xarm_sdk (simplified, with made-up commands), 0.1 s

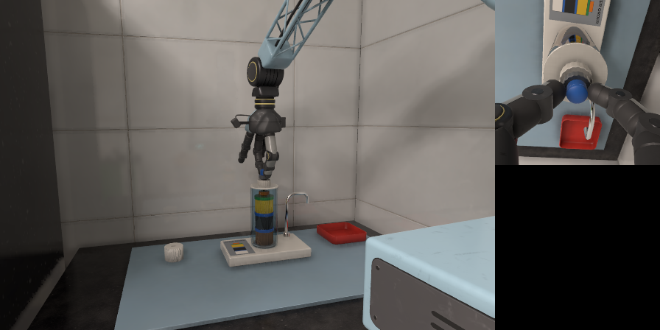R 844 27 275, 5 0 -100, 100 -2 5, 21, tips 0 -24 176, 30 123 159, 0 20 179, -30 123 159. Camera -33 414 415, 93 -35 -13, -36 -93 -1
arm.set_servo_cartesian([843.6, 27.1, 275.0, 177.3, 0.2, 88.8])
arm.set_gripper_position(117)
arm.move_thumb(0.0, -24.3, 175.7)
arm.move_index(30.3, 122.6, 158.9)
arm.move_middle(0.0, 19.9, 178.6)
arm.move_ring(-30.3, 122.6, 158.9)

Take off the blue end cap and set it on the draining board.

arm.set_servo_cartesian([843.4, 27.2, 275.2, 177.3, 0.2, 88.8])
arm.set_gripper_position(26)
arm.move_thumb(0.0, -19.3, 175.7)
arm.move_index(30.3, 124.6, 157.1)
arm.move_middle(0.0, 19.9, 177.6)
arm.move_ring(-30.3, 124.6, 157.0)
